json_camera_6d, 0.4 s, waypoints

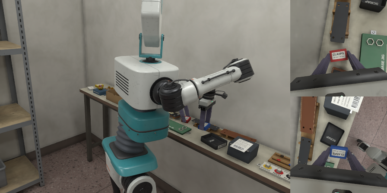R 337 163 1346, -3 94 34, -59 26 -76, 69. L 286 153 1659, 28 95 16, -49 28 -82, 69. Base. Camera 1518, 4 -94 -34
{"right": {"position": [0.337, 0.163, 1.346], "rotation": [0.804, 0.226, -0.550, -0.594, 0.256, -0.762], "gripper": 0.069}, "left": {"position": [0.286, 0.153, 1.659], "rotation": [0.825, -0.151, -0.544, -0.492, 0.281, -0.824], "gripper": 0.069}, "base": [0.000, 0.000, 0.000]}

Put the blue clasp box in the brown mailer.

{"right": {"position": [0.337, 0.163, 1.346], "rotation": [0.804, 0.226, -0.550, -0.594, 0.256, -0.762], "gripper": 0.065}, "left": {"position": [0.206, 0.049, 1.586], "rotation": [0.709, 0.022, -0.705, -0.690, 0.231, -0.686], "gripper": 0.065}, "base": [0.000, 0.000, 0.000]}
